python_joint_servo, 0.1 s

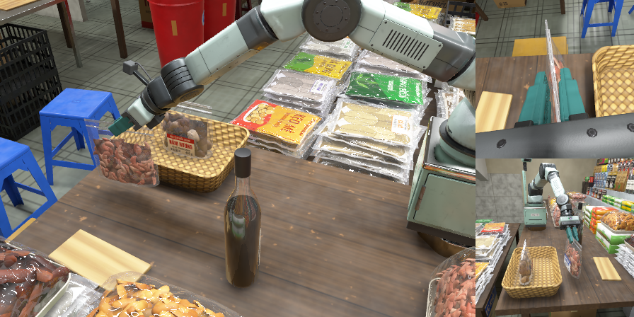R joints 72 61 -2 65 124 -6 62, 204 -797 220, 12 -77 -63, -99 -16 0, 16. Camera 874 -191 757, -74 -33 -59, -40 91 0
arm.servo_j([1.264, 1.070, -0.036, 1.136, 2.162, -0.099, 1.086])
arm.gripper.move(0.016)

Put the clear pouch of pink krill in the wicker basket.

arm.servo_j([1.269, 1.056, -0.029, 1.145, 2.160, -0.101, 1.082])
arm.gripper.move(0.000)
